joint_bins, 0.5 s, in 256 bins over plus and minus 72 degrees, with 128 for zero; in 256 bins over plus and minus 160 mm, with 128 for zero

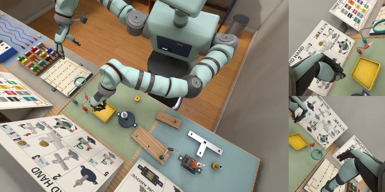R joints 92 126 -51 121 -104 86 -166, 443 -420 238, 0 0 -100, 98 -21 0, 81, tips 13 -10 103, 18 89 104, 3 90 105. L joints 113 11 -55 61 87 -97 72, 602 -170 157, -1 1 -100, -88 48 1, 2, tips 12 -32 105, 21 -45 106, 5 -47 105. Torso joints 116. Base. Camera 719 95 694, -40 -20 -90, -42 91 -2

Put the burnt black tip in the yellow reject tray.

128 128 128 128 128 128 128 255 128 128 128 128 128 128 128 128 128 120 113 123 113 113 148 114 0 128 128 128 128 128 128 128 128 128 128 128 128 128
